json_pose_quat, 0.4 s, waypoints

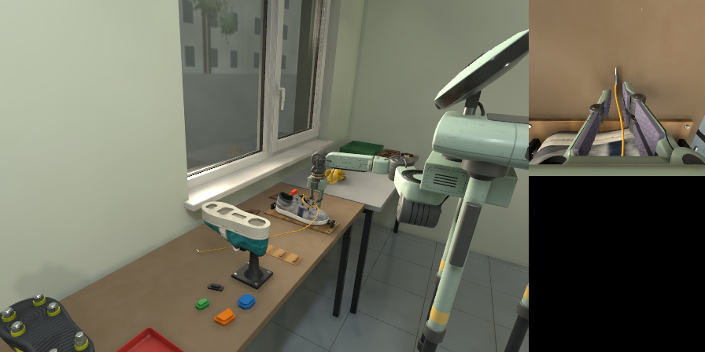R 702 -322 795, -1 0 -100, -100 -1 1, 18. Base. Camera 157 1003 1439, 51 -79 -33, -83 -55 3
{"arm": {"position": [0.702, -0.322, 0.795], "rotation": [0.002, 0.709, -0.705, -0.002], "gripper": 0.018}, "base": [0.000, 0.000, 0.000]}

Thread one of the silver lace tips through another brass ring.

{"arm": {"position": [0.703, -0.324, 0.777], "rotation": [-0.001, 0.703, -0.711, 0.001]}}
